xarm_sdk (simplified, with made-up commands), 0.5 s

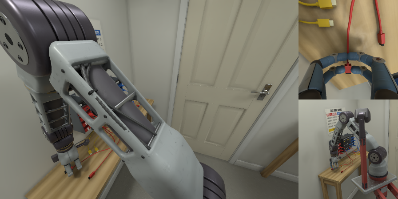R 733 235 849, -1 9 -100, -100 -8 0, 0, tips 18 -7 129, 18 5 129, -18 13 129, -18 -15 131. Base. Camera 277 132 1414, 65 -56 -51, -65 -76 0
arm.set_servo_cartesian([733.3, 234.6, 848.6, 180.0, 5.1, -85.4])
arm.set_gripper_position(0)
arm.move_thumb(17.8, -6.6, 128.9)
arm.move_index(18.4, 5.1, 128.9)
arm.move_middle(-18.4, 13.0, 129.1)
arm.move_ring(-18.4, -14.9, 131.1)
base.move(0.0, 0.0, 0.0)

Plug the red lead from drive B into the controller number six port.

arm.set_servo_cartesian([712.6, 202.8, 890.3, 180.1, 4.2, -93.0])
arm.move_thumb(18.1, 7.5, 118.2)
arm.move_index(18.4, -18.4, 109.9)
arm.move_middle(-18.4, -12.0, 112.3)
arm.move_ring(-18.4, 12.4, 111.1)
